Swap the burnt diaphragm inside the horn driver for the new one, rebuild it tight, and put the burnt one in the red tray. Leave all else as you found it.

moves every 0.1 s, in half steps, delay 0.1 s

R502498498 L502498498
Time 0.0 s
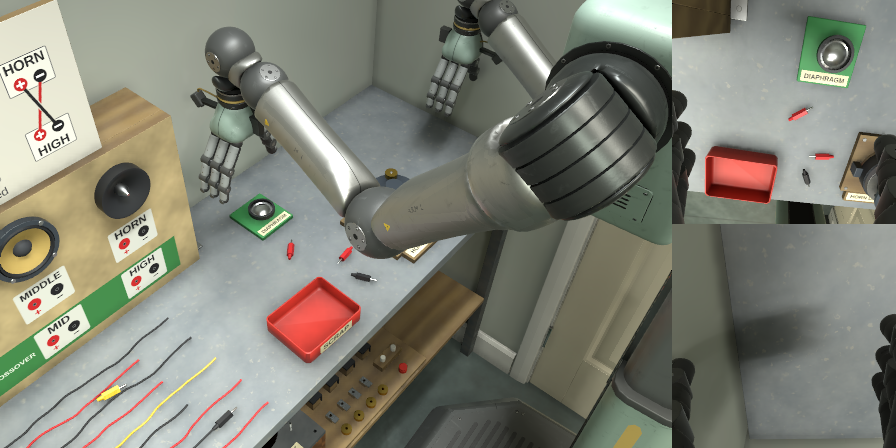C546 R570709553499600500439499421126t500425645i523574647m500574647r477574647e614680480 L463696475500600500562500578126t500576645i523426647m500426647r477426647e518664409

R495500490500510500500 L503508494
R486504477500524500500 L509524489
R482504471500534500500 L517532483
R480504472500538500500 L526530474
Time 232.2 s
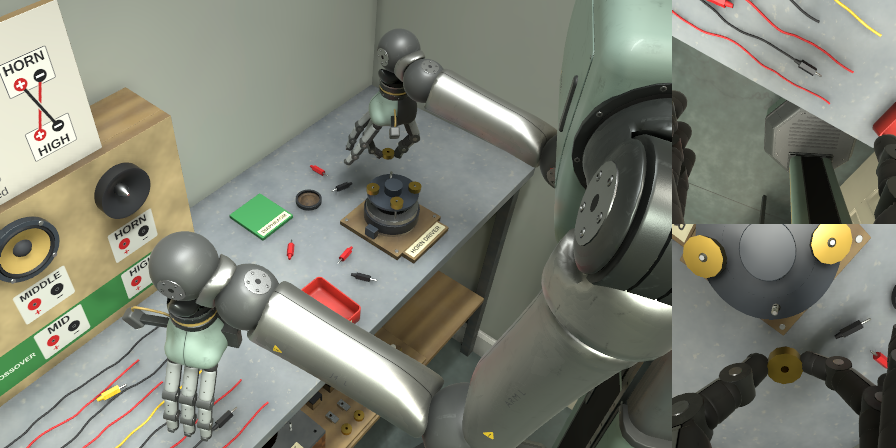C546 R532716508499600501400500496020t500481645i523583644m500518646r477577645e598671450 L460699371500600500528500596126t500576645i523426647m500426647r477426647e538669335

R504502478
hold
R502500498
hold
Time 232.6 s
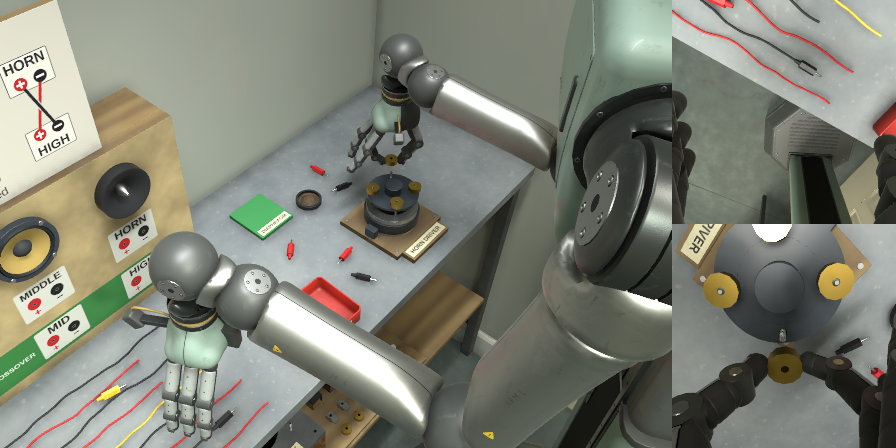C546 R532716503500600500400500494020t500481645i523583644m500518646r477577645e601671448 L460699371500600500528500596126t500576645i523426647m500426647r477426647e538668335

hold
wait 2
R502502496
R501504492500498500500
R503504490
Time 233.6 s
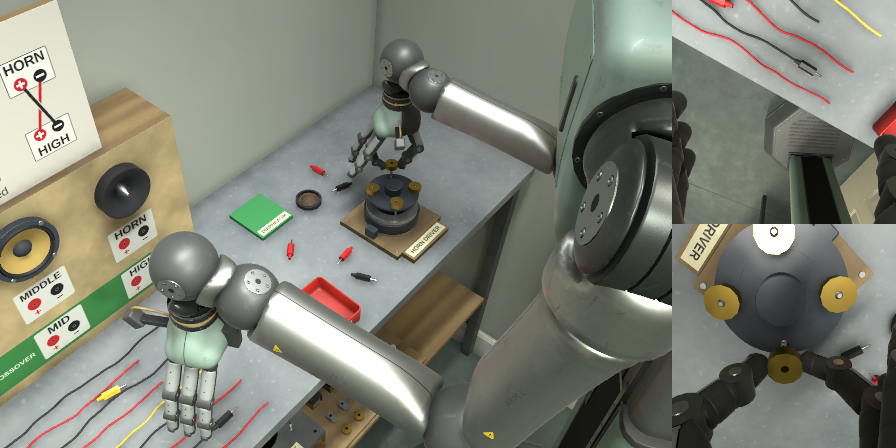C546 R532717501500600500400500493020t500481645i523583644m500518646r477577645e602671446 L460699371500600500528500596126t500576645i523426647m500426647r477426647e538669335

R502508500
R502508500
R502508498
R500506498
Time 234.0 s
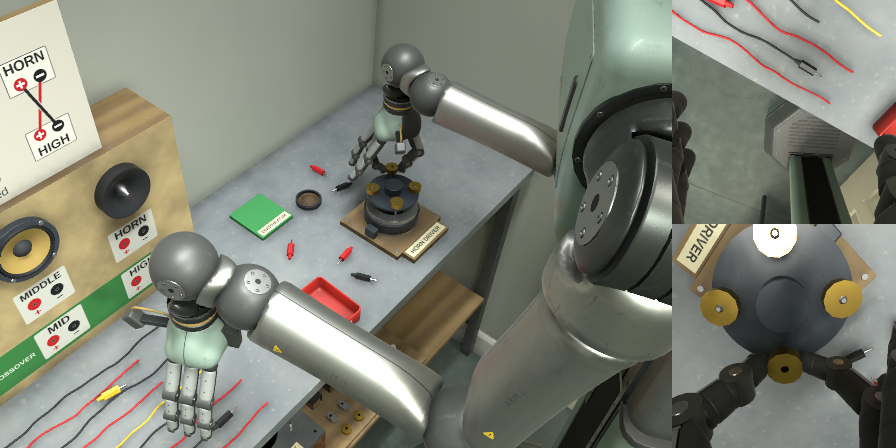C546 R533719501500600500400500493020t500481645i523583644m500518646r477577645e602671445 L460699371500600500528500596126t500576645i523426647m500426647r477426647e538669335

R500506498
R502506498
R502508500
R502508500
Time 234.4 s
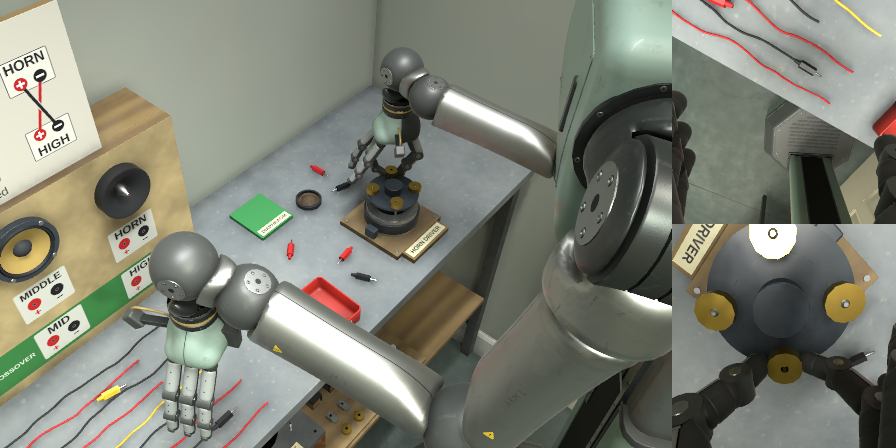C546 R533722501499600500400500493020t500481645i523583644m500518646r477577645e602671444 L460699371500600500528500596126t500576645i523426647m500426647r477426647e538669335

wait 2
Rt500507498i500504497m500489497
Rt500502499i500501499m500497499
Rt500499500i500501500m500501500
hold
Rt500499500m500501500
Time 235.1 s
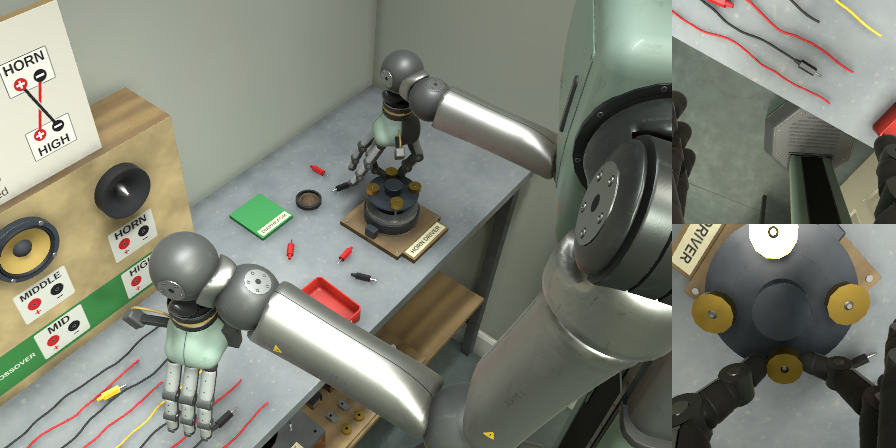C546 R533722501499600500400500493022t500479645i523581645m500519646r477577645e601671444 L460699371500600500528500596126t500576645i523426647m500426647r477426647e538669335

Rt500499500
Rt500496500i500505497m500503500r500506497
Rm500503500
Ri500505497r500507497
Ri500510493r500512493
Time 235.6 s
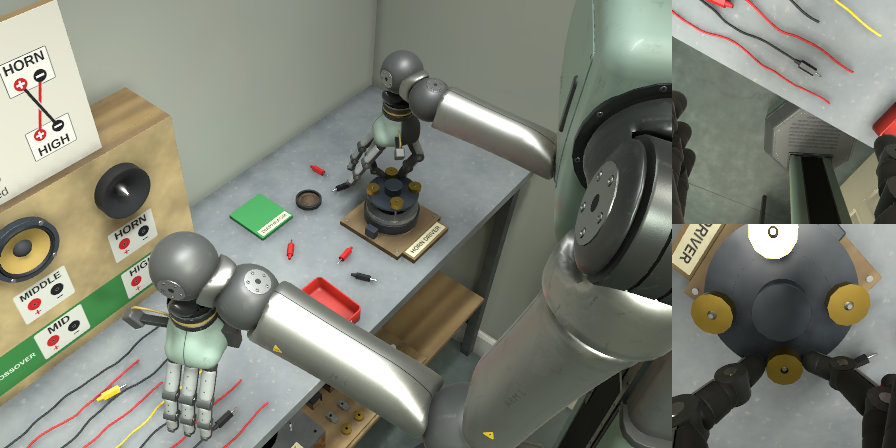C546 R533723501500600500400500493027t500476645i523586642m500522646r477581643e601671444 L460699371500600500528500596126t500576645i523426647m500426647r477426647e538669335

R502498496i500511492r500515491
R503496484i500508494r500515490
R508494473r500510492
R526496476i500504497r500506495
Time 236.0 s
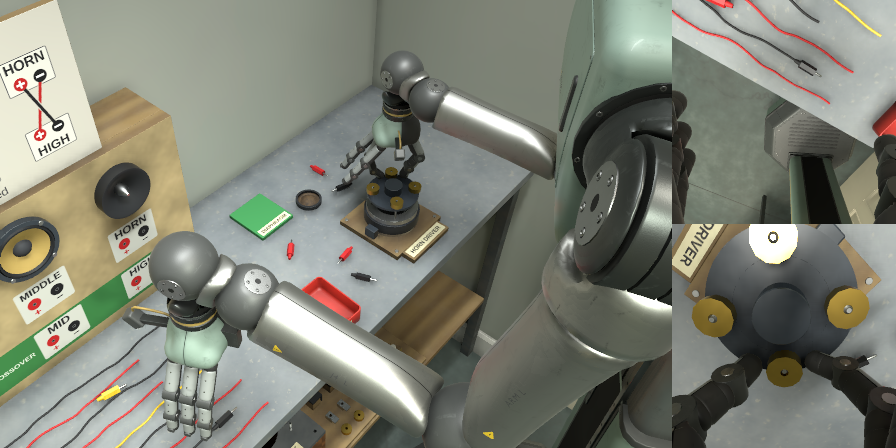C546 R533722499499600500400499493030t500475645i523595636m500523646r477597634e604671443 L460699371500600500528500596126t500576645i523426647m500426647r477426647e538669335

R538498495i500504497r500504497
R525498540
R498500570i500504496m500499500
R455498562i500504496m500492499
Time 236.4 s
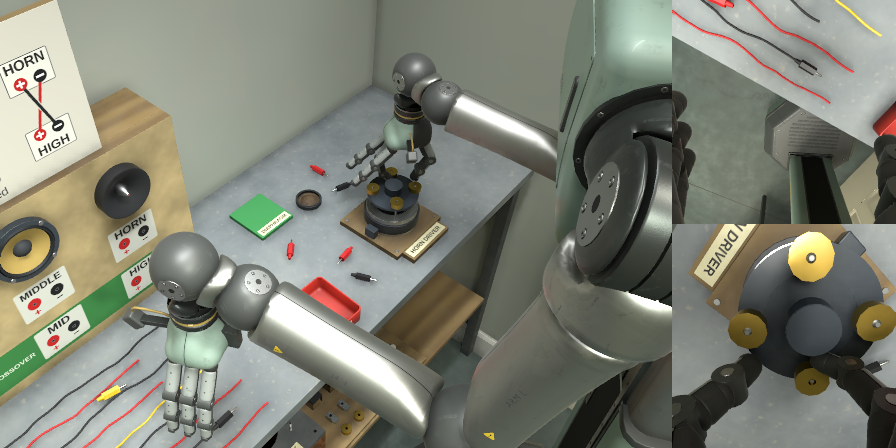C546 R538722499499600500400499492038t500475645i523598634m500531647r477603629e604671441 L460699370500600500527500596126t500576645i523426647m500426647r477426647e538669335

R433502514m500487498r500501499
R454500456i500503498m500495499r500502498
R500498424500500500500i500505495m500499500
R547498434t500506499i500503497
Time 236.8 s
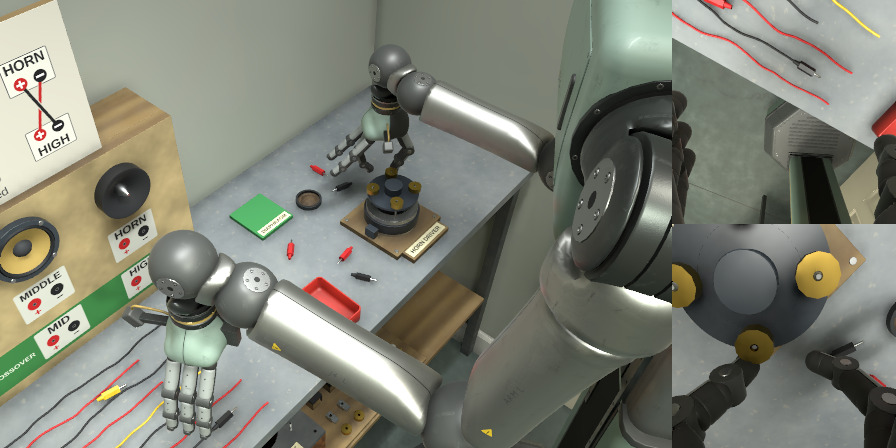C546 R528722504500600501400500493035t500469646i523598634m500522646r477601631e598671448 L460699372500600500528500596126t500576645i523426647m500426647r477426647e538669335

R567496482t500510498i500503497
R548498542t500504499i500502498
R504500576t500501500
R457500562
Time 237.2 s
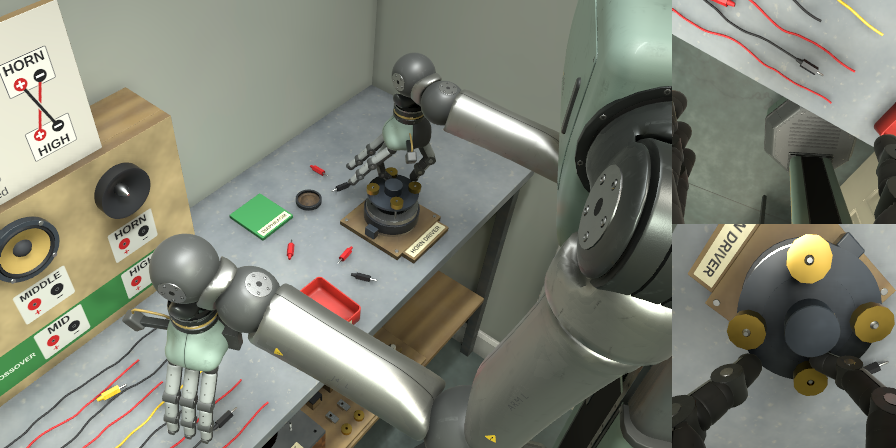C546 R537722499499600500400499492037t500475645i523601630m500530648r477601631e604671441 L460699370500600500527500596126t500576645i523426647m500426647r477426647e538669335

R433502516m500488498
R454498456m500496499
R501496422m500499500
R548498430
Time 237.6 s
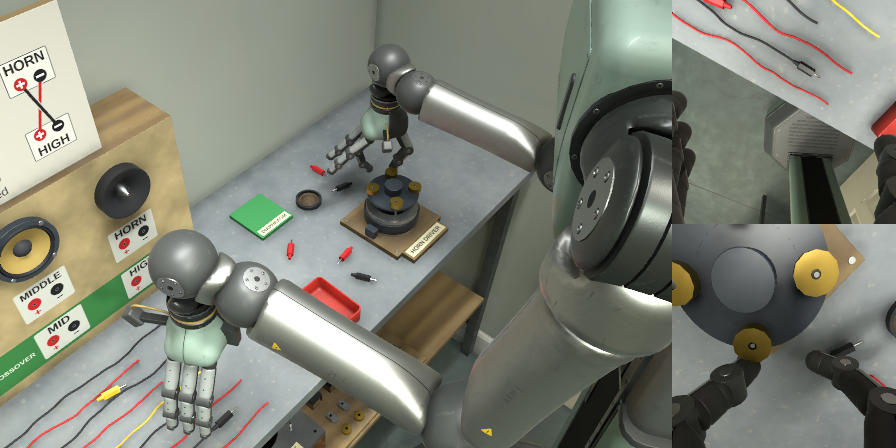C546 R527722505500600500400500493034t500471646i523602629m500523646r477601631e597671448 L460699372500600500528500596126t500576645i523426647m500426647r477426647e538669335

R569496480t500510498e545494464
R546498544t500504499
R506500576
R457500562
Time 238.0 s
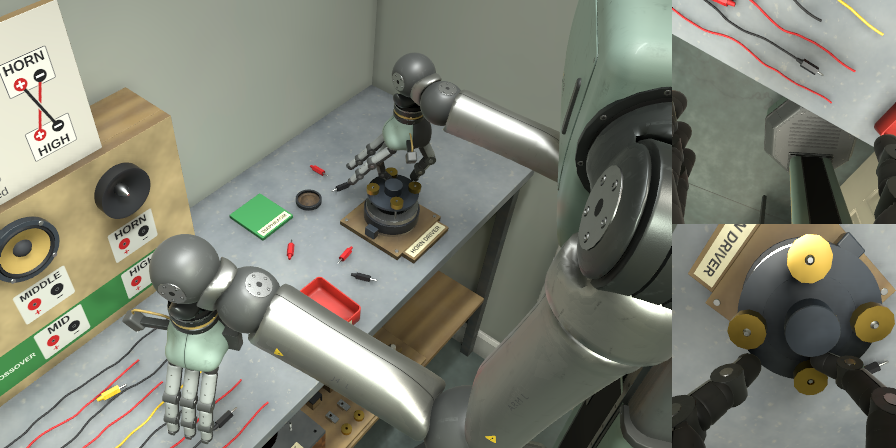C546 R537721501499600500400499492041t500475645i523602629m500534648r477601631e601671443 L460699369500600500527500596126t500576645i523426647m500426647r477426647e538669335

R433502514m500488497
R456498456m500496499
R502496424m500499500
R548498430
